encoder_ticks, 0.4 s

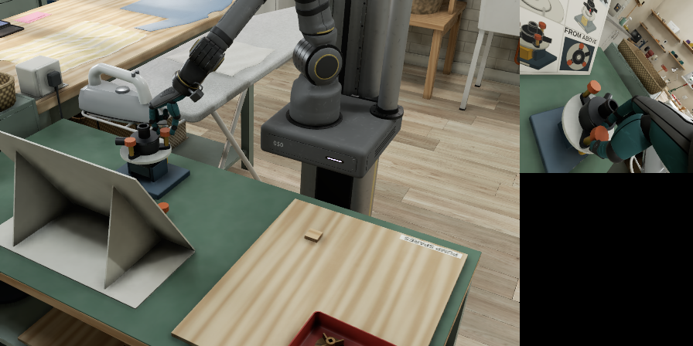R joints 41 5 13 127 -55 29 84, 386 -238 133, 0 1 -100, 38 -92 0, 10, tips 14 24 104, 14 55 106, 5 38 53. Torso joints 575. Base. Camera 1377 570 811, -74 -41 -53, -49 87 1
2509,2107,2192,3493,1426,2377,3005,10,14,24,104,14,55,106,5,38,53,575,0,0,2048

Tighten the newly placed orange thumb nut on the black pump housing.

2347,2282,2118,3259,1563,2808,3427,0,17,43,98,17,34,98,5,38,53,576,0,0,2048
